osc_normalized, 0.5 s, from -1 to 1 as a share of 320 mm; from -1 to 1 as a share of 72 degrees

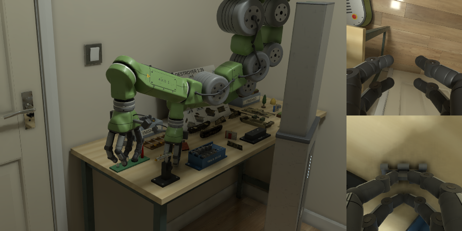R 308 193 21, 2 8 -100, 27 -96 -8, 7, tips 18 -13 146, 18 10 146, -18 4 147, -18 -7 146. L 283 544 191, 0 0 -100, 10 100 0, 29, tips 18 22 146, 18 -23 147, -18 -22 146, -18 22 146. Base. Camera -281 1338 658, 43 -84 -33, -88 -47 3

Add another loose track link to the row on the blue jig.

[0.001, 0.002, 0.063, 0.000, 0.000, 0.000, 1.00, 0.000, 0.015, -0.007, 0.000, -0.019, -0.011, 0.000, -0.021, -0.013, 0.000, 0.020, -0.013, 0.000, 0.000, 0.000, 0.000, 0.000, 0.000, 0.54, 0.000, 0.000, 0.000, 0.000, 0.000, 0.000, 0.000, 0.000, 0.000, 0.000, 0.000, 0.000, 0.000, 0.000, 0.000]
